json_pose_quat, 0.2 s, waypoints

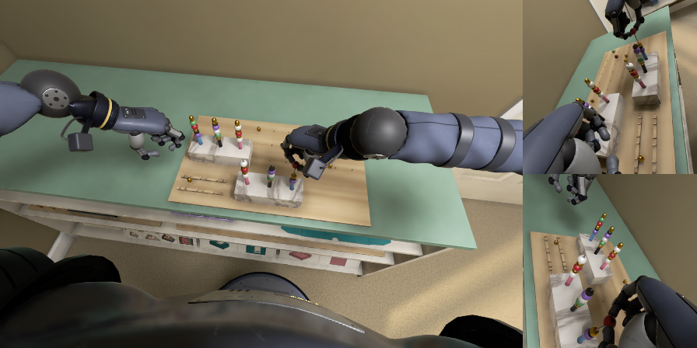R 407 -29 158, -5 5 -100, 70 71 0, 4, tips 18 33 106, 18 59 108, 6 45 62, -10 42 56, -22 42 50. L 399 279 161, -5 -4 -100, -58 81 0, 11, tips 18 -29 106, 18 -65 108, 6 -43 74, -10 -41 66, -22 -39 60. Base. Head 8 60. Camera 116 10 609, 50 7 -86, 14 -99 0
{"right": {"position": [0.407, -0.029, 0.158], "rotation": [0.032, -0.377, -0.925, -0.014], "gripper": 0.004, "thumb": [0.018, 0.033, 0.106], "index": [0.018, 0.059, 0.108], "middle": [0.006, 0.045, 0.062], "ring": [-0.010, 0.042, 0.056], "little": [-0.022, 0.042, 0.050]}, "left": {"position": [0.399, 0.279, 0.161], "rotation": [0.032, 0.305, -0.952, 0.012], "gripper": 0.011, "thumb": [0.018, -0.029, 0.106], "index": [0.018, -0.065, 0.108], "middle": [0.006, -0.043, 0.074], "ring": [-0.010, -0.041, 0.066], "little": [-0.022, -0.039, 0.060]}, "base": [0.000, 0.000, 0.000], "head": [0.143, 1.044]}

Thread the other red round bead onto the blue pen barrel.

{"right": {"position": [0.406, -0.030, 0.145], "gripper": 0.000, "thumb": [0.018, 0.037, 0.104], "index": [0.019, 0.052, 0.105], "ring": [-0.011, 0.042, 0.056], "little": [-0.021, 0.041, 0.051]}, "left": {"thumb": [0.018, -0.029, 0.107], "index": [0.017, -0.065, 0.108], "ring": [-0.010, -0.041, 0.065], "little": [-0.021, -0.039, 0.059]}}
